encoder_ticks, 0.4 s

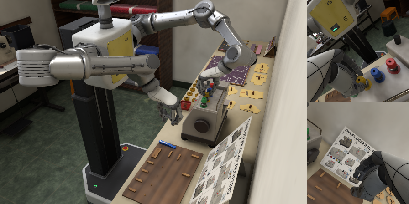R joints 106 91 -100 131 -109 59 -111, 496 -276 291, 0 0 -100, 100 1 0, 24, tips 15 31 134, 25 71 135, 7 71 135, -11 43 71. L joints 104 28 -111 63 -29 94 43, 568 4 270, 0 -2 -100, 100 6 -1, 13, tips 16 -35 134, 25 -66 135, 7 -63 136, -11 -46 60. Torso joints 710. Base. Camera 804 -996 894, -38 74 -55, 90 44 -4
3254,3082,908,3537,806,2718,788,24,15,31,134,25,71,135,7,71,135,-11,43,71,3234,2370,785,2769,1712,3115,2540,13,16,-35,134,25,-66,135,7,-63,136,-11,-46,60,710,0,0,2048

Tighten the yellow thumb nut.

3255,3081,908,3536,806,2719,789,24,15,31,134,25,71,135,7,71,135,-11,44,70,3292,2281,789,2756,1474,3251,2091,0,16,-54,128,24,-57,132,6,-54,131,-12,-47,60,710,0,0,2048
